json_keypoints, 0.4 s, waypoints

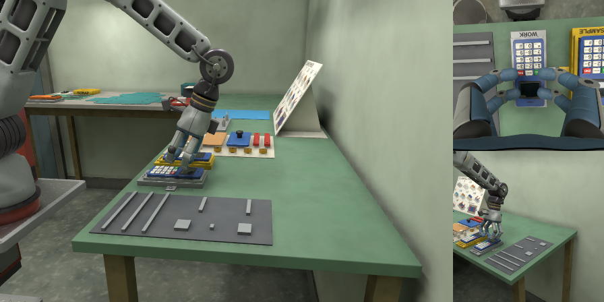R 763 63 870, -38 -2 -92, 1 100 -3, 28, tips 19 -22 130, 18 22 130, -18 22 131, -18 -22 131. Base. Camera 964 -663 1141, -11 95 -31, 99 12 0
{"arm": {"points": [808.5, 66.0, 980.6, 762.7, 39.2, 870.4, 763.3, 87.0, 868.9], "thumb": [18.5, -22.2, 130.3], "index": [18.4, 21.6, 130.3], "middle": [-18.4, 21.8, 130.8], "ring": [-18.4, -21.8, 130.6]}, "base": [0.0, 0.0, 0.000]}

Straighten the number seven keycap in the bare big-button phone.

{"arm": {"points": [809.8, 65.9, 1044.1, 763.9, 25.6, 934.2, 764.7, 100.5, 931.9], "thumb": [18.5, -34.8, 133.9], "index": [18.4, 36.3, 135.5], "middle": [-18.4, 36.3, 135.8], "ring": [-18.4, -35.5, 135.4]}}
